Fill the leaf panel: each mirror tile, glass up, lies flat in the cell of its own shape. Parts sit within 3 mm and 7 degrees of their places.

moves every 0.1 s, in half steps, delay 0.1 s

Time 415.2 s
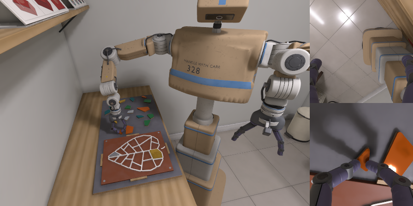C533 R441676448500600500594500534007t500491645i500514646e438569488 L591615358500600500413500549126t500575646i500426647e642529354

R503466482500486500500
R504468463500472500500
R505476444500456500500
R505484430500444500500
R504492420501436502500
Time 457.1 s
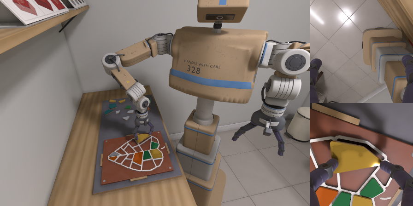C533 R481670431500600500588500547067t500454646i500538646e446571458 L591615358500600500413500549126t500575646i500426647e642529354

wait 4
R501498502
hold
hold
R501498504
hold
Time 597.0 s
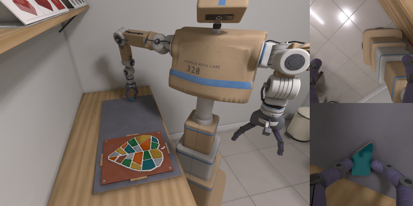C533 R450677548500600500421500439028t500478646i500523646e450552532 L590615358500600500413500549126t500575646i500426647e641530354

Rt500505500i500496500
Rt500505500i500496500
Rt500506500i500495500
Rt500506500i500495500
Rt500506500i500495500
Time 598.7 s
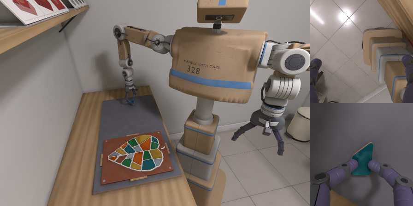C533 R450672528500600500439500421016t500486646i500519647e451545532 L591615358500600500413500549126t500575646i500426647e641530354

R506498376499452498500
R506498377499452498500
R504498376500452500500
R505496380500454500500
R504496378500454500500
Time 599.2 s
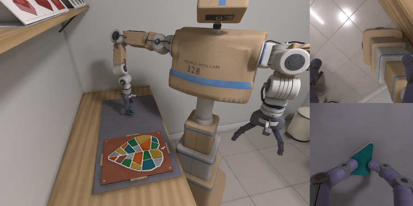C533 R450672495500600500478500402016t500486646i500519647e446555526 L590615358500600500413500549126t500575646i500426647e641530354

R504494378501454502500
R505490380501454502500
R507488379500454500500e483556405
R505486380500454500500e488544393
R505486380501454502500
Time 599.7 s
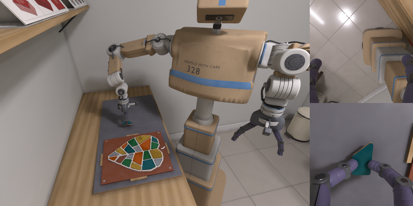C533 R451670462500600500521500402016t500486646i500519647e441573507 L590615358500600500413500549126t500575646i500426647e642530354

R507492381500454500500e502526383
R507496379500454500500e508510375
R504496378501454502500e515492371
R504496378499452502500e526490372
R503496380498454501500
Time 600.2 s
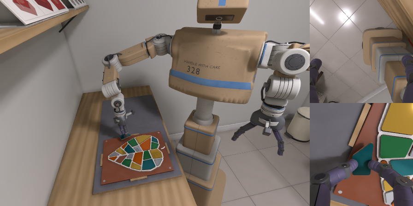C533 R451669433501600500556500417016t500486646i500519647e441577476 L591614358500600500413500549126t500575646i500426647e642530354

R505496388498456501500
R504498399499460502500
R503500422499470502500
R504502441498478501500
R503506466498486501500
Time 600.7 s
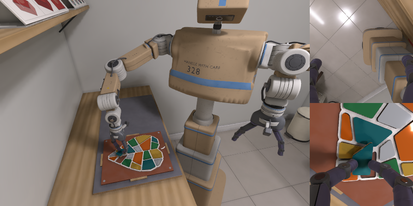C533 R452669402500600500585500447016t500486646i500519647e452576449 L591615358500600500413500549126t500575646i500426647e642530354

R501510487
R499508498
hold
hold
hold
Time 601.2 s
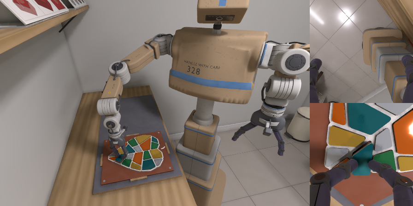C533 R452671396500600500588500453016t500486646i500519647e457577444 L591615358500600500413500549126t500575646i500426647e642530354

hold
R501496504500498500500
R502496508
hold
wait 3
R501498502500502500500
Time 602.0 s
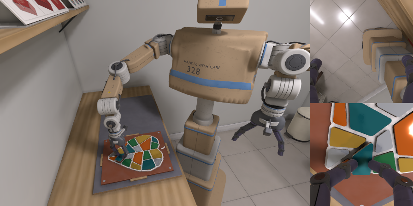C533 R452671397500600500588500453016t500486646i500519647e457577444 L591615358500600500413500549126t500575646i500426647e642530354

R501502502
R501506504
R501506504
R501506504
R501504504
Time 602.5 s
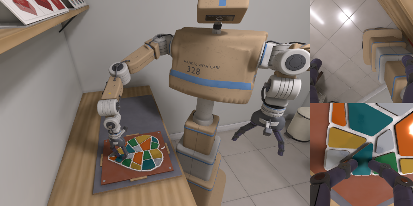C533 R451673397500600500588500452016t500486646i500519647e457578444 L591615358500600500413500549126t500575646i500426647e642530354

R501502504
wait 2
Ri500483493
R503498503t500508496i500487495
Rt500500499i500494498
R503496503t500495500i500499500
Rt500495500i500501500
Rt500495500i500501500
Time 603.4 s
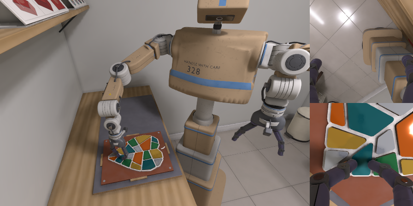C533 R452674396500600500588500452016t500485646i500518647e458578443 L591615358500600500413500549126t500575646i500426647e642530354

Rt500498500
hold
hold
R503494503
R503490503
hold
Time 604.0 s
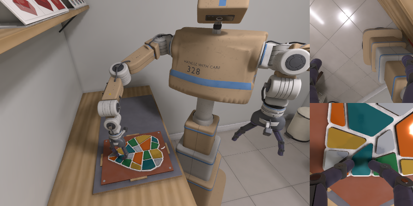C533 R452674397500600500588500452022t500480646i500519647e458578444 L591615358500600500413500549126t500575646i500426647e642530354

hold
hold
R501484504t500489500i500512500
R502470506t500477500i500524500
R504462515500494500500t500467500i500534500
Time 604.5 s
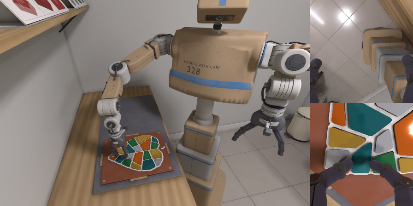C533 R452671397500600500588500453032t500475646i500524647e457577444 L591615358500600500413500549126t500575646i500426647e642530354

R510464528500488500500t500463500i500538500
R515458546500480500500t500470500i500534499e463470538
R521448558500474500500t500481500e458456543
R524442568502470499500e461446546
R526436576502468499500t500496499e464436548
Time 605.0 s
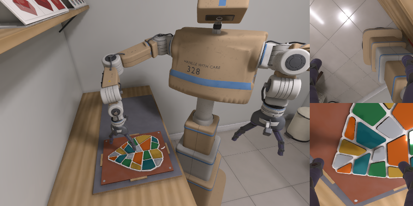C533 R455660406499600499595500467125t500429647i500571647e448570453 L591615358500600500413500549126t500575646i500426647e642530354

R526436576502466499500e471436544
R528438577502466499500e476438546
R525440572502468499500e485440542
R523444566502470499500e487446541
R519452553501476498500e493458533
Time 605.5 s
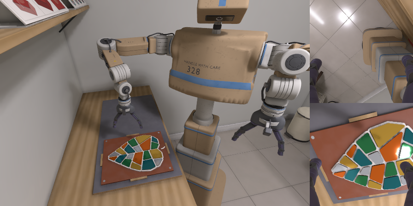C533 R462644425499600499600501497126t500426646i500572647e440554467 L591614358500600500413500549126t500575646i500426647e642530354

R515464537503484497500e496466522
R509472523504490499500e500476508
R506482513e501488502
R504490505500498500500e502494499
hold
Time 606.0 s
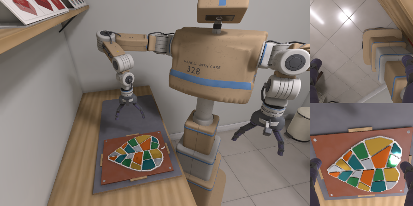C533 R464637432500600500600500507126t500426646i500572647e439546473 L591615358500600500413500549126t500575646i500426647e642530354

hold
hold
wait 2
R502498499
hold
hold
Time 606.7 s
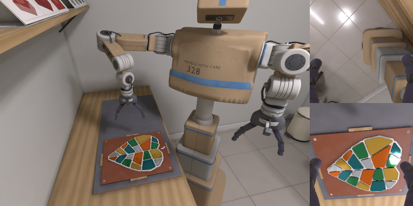C533 R464637432500600500600500508126t500426646i500572647e439545473 L591615358500600500413500549126t500575646i500426647e642530354

hold
hold
hold
hold
hold
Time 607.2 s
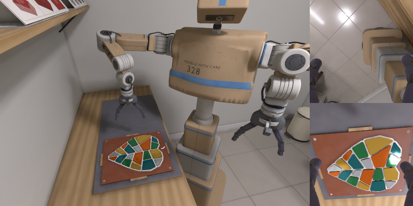C533 R464637432500600500600500508126t500426646i500572647e439545473 L591615358500600500413500549126t500575646i500426647e642530354

hold
hold
hold
hold
hold
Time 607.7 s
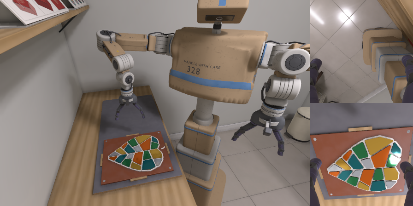C533 R464637432500600500600500508126t500426646i500572647e439545473 L591615358500600500413500549126t500575646i500426647e642530354

done
